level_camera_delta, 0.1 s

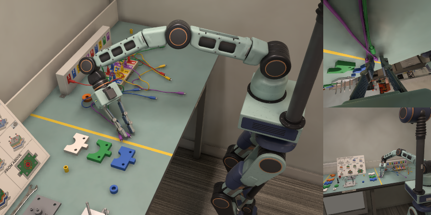R -137 974 931, 49 68 -55, 76 -1 65, 22. Base. Camera 1928, 0 68 74, 100 0 0

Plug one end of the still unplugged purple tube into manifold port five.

R496502503 B500500500
